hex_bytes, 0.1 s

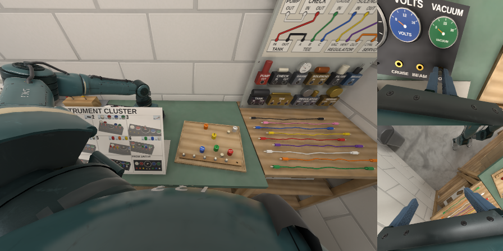R 553 132 -80, 0 100 0, -86 0 52, 110. L -208 507 497, 0 100 1, 97 0 -22, 11. Base. Head 31 47. Camera 577, 0 73 68, 100 0 0

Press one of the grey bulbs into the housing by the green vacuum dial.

8008008008008008000008047FF81C800800800FFF800800800800800
